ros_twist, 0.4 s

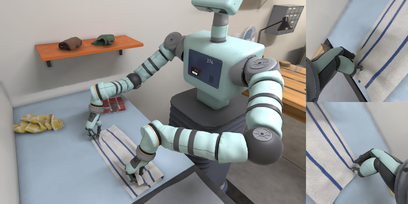R 563 -159 827, -25 -8 -97, 92 30 -26, 0, tips 13 37 102, 19 47 105, 4 45 104. L 521 139 828, -26 3 -96, -96 13 26, 0, tips 13 -34 104, 18 -45 104, 3 -41 105. Base. Camera 731 502 1414, -49 -69 -53, -82 57 3

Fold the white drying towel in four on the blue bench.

right_twist: {linear: {x: 0.023, y: 0.000, z: -0.002}, angular: {x: 0.00, y: 0.00, z: 0.00}}
right_gripper: {position: 0.000}
right_thumb: {thumb_x: 0.000, thumb_y: 0.000, thumb_z: 0.000}
right_index: {index_x: 0.000, index_y: 0.000, index_z: 0.000}
right_middle: {middle_x: 0.000, middle_y: 0.000, middle_z: 0.000}
left_twist: {linear: {x: 0.033, y: 0.007, z: -0.003}, angular: {x: 0.00, y: 0.00, z: 0.00}}
left_gripper: {position: 0.000}
left_thumb: {thumb_x: 0.000, thumb_y: 0.000, thumb_z: 0.000}
left_index: {index_x: 0.000, index_y: 0.000, index_z: 0.000}
left_middle: {middle_x: 0.000, middle_y: 0.000, middle_z: 0.000}
cmd_vel: {linear: {x: 0.000, y: 0.000}, angular: {z: 0.000}}
